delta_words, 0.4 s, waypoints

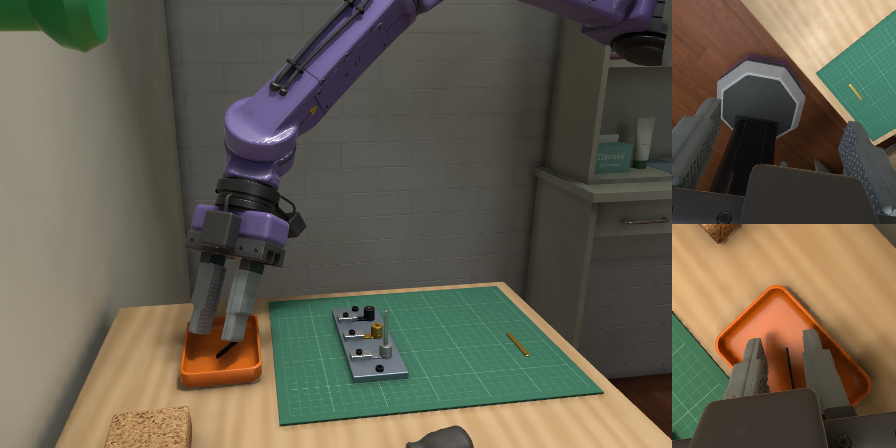R -125 286 538, -20 87 -45, -92 0 40, 30. L 278 9 384, 0 100 0, -72 0 69, 94. Camera 323, 0 31 95, 100 1 0

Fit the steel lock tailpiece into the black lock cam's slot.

R right 52 up 56 near 6 tipaway 4 cw 7 tipright 3 L right 0
